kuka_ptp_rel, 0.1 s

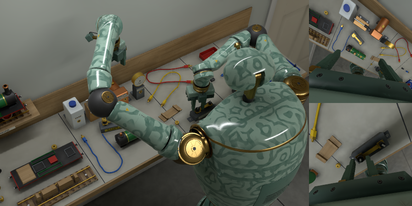R joints 105 20 -100 121 -119 97 -87, 354 -36 66, 0 -1 -100, -36 -93 1, 30. L joints 138 43 -108 83 164 -130 106, 505 284 317, 0 0 -100, 35 -94 0, 110. Torso joints 299. Base. Camera -502 758 1380, 55 -37 -75, -53 -85 2

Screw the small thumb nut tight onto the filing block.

R: PTP_REL {A1 1.28, A2 -3.01, A3 0.83, A4 -2.97, A5 1.93, A6 0.86, A7 -3.12}
L: PTP_REL {A1 -0.06, A2 0.03, A3 0.01, A4 -0.07, A5 -0.03, A6 -0.01, A7 -0.08}
